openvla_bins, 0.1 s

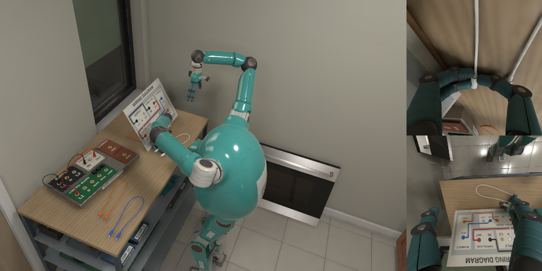R -47 -254 1940, -7 76 64, -38 58 -72, 126, tips 0 -75 146, 12 74 147, -12 74 147. L -281 92 2017, -28 81 52, 72 54 -44, 4, tips 0 12 129, 12 -7 129, -12 -11 131. Base. Camera 1386, 7 -76 -64

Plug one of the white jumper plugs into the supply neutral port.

128 128 128 128 128 128 255 128 128 128 128 128 128 128 128 128 128 128 128 128 128 128 0 128 128 128 128 128 128 128 128 128 128 128 128
